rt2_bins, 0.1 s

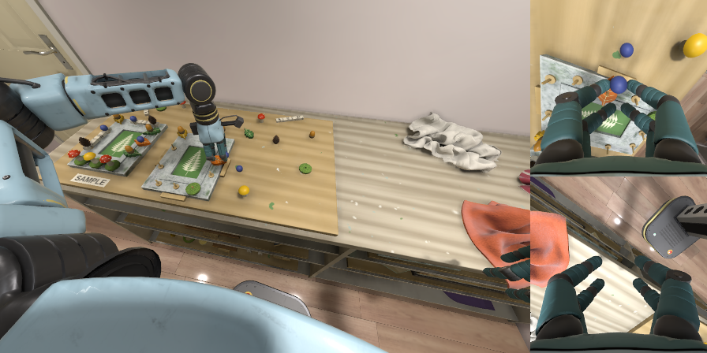R 312 -400 970, 0 0 -100, -68 74 0, 42, tips 19 -29 131, 19 29 131, -19 29 131, -19 -29 131. L 450 284 932, 0 -1 -100, -89 -46 0, 19, tips 18 18 131, 19 -18 131, -19 -11 128, -19 11 128. Base. Head 18 53. Camera 123 23 1342, 57 19 -80, 31 -95 0

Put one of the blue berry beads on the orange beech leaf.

0 128 128 128 128 128 128 158 128 128 128 128 128 128 128 128 128 128 128 128 128 135 125 128 128 129 245 128 128 128 128 128 128 128 128 128 128 128 128 128 128 128 128 128
